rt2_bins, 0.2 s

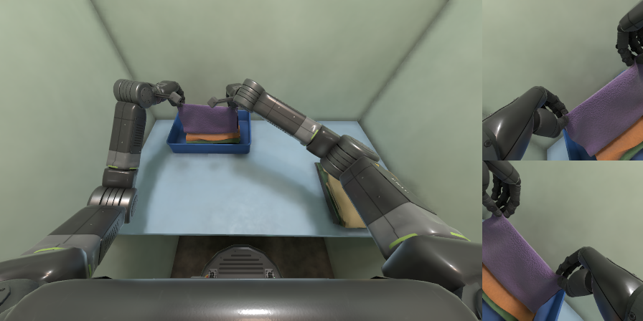R 651 38 195, 36 10 -93, 89 25 37, 0, tips 13 44 123, 23 58 126, 4 59 127, -13 50 122, -28 53 109. L 650 245 207, 36 -7 -93, -91 16 -37, 0, tips 16 -45 122, 20 -59 125, 4 -59 126, -12 -53 122, -27 -55 109. Base. Head 0 52. Camera 82 1 594, 59 0 -81, 0 -100 0

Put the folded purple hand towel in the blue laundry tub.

0 121 128 121 128 130 128 254 128 128 128 128 128 128 128 128 128 128 128 128 128 128 128 120 128 121 128 130 128 255 128 128 128 128 128 128 128 128 128 128 128 128 128 128 128 128 128 128 128 128
